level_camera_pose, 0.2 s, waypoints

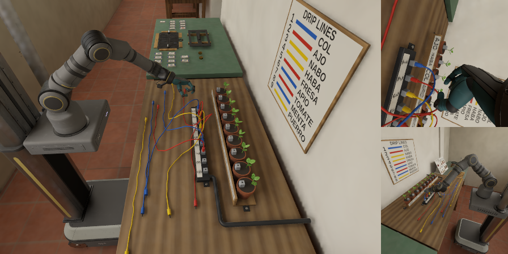R -3 646 888, 49 60 -63, 81 -4 59, 12, tips 14 22 90, 14 57 92, 6 37 61. Base. Camera 1613, 0 70 71, 100 0 0
R499661472549560437581496559012t500500500i500500500m500500500 B500500500

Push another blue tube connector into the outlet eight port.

R494657456542561433585498552012t501501500m500500501
